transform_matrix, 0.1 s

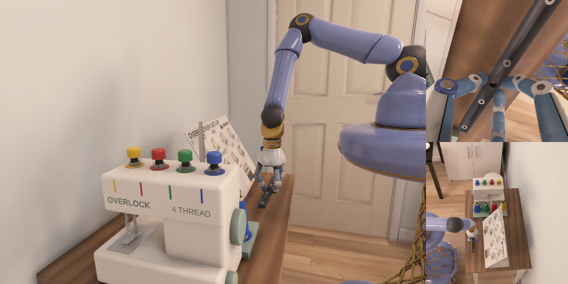R 431 42 45, 0 -1 -100, -100 5 -1, 20, tips 0 -23 147, 12 10 144, -11 10 144. Base. Camera 326 901 414, 33 -91 -23, -94 -33 -4
matrix: -0.049 -0.999 0.005 0.431 -0.999 0.049 -0.007 0.042 0.007 -0.005 -1.000 0.045; gripper: 0.020; thumb: 0.000 -0.023 0.147; index: 0.012 0.010 0.144; middle: -0.011 0.010 0.144
base: 0.000 0.000 0.000

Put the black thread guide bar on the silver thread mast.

matrix: -0.187 -0.982 0.004 0.433 -0.982 0.187 -0.008 0.045 0.007 -0.005 -1.000 0.093; gripper: 0.005; thumb: 0.000 -0.011 0.142; index: 0.008 0.005 0.141; middle: -0.006 0.003 0.140
